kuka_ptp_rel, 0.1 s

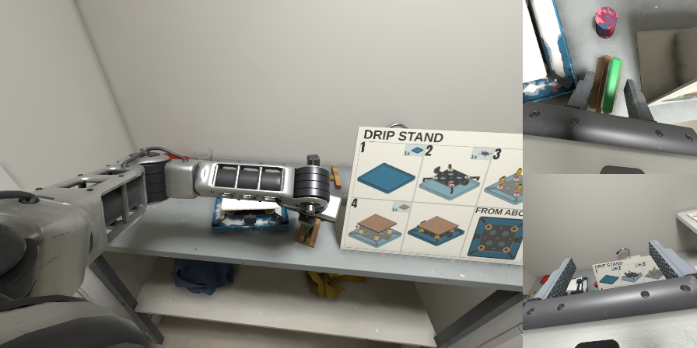R joints 102 61 -37 123 -97 76 39, 397 -179 585, 86 48 -19, 49 -87 0, 110. L joints 60 38 -76 107 -145 83 76, 511 154 70, 52 9 -85, 16 -99 0, 45. Torso joints 464. Base. Head 33 38. Camera 112 47 500, 66 43 -61, 55 -84 0

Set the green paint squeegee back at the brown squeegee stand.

L: PTP_REL {A1 0.79, A2 0.14, A3 -0.37, A4 0.41, A5 0.60, A6 0.31, A7 0.30}
